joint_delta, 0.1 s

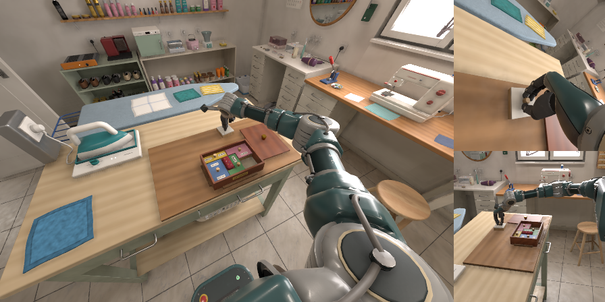R joints 73 46 -79 73 47 -64 60, 700 -305 51, 0 0 -100, 91 -42 0, 10, tips 15 32 124, 24 57 126, 6 57 125, -10 40 66, -22 39 60. Torso joints 731. Base. Head -26 48. Camera 125 -39 570, 60 -29 -75, -43 -90 0

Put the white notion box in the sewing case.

R505502503503504494496490t500508499i499498498m500494498r500500498l501500498
